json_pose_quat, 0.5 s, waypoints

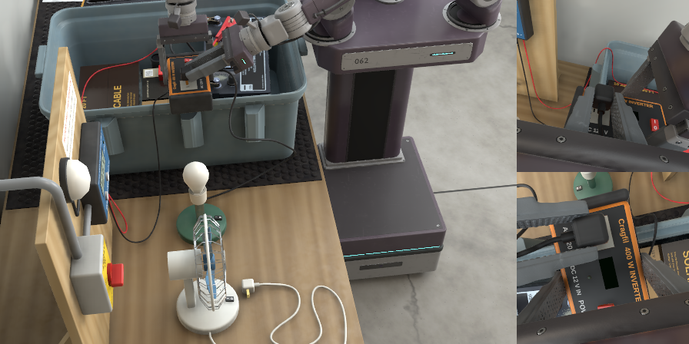R 187 -547 910, 22 0 -97, 2 -100 1, 96. L 235 -536 963, 1 -89 -45, -100 -1 0, 25. Camera 1589 -517 2036, -69 6 -72, 11 99 -2
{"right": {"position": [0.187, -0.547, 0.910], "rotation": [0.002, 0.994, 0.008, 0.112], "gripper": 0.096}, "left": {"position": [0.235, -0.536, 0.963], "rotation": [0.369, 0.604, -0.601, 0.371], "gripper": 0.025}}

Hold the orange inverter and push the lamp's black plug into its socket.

{"right": {"position": [0.187, -0.547, 0.911], "rotation": [0.000, 0.994, 0.005, 0.113], "gripper": 0.086}, "left": {"position": [0.234, -0.535, 0.964], "gripper": 0.000}}
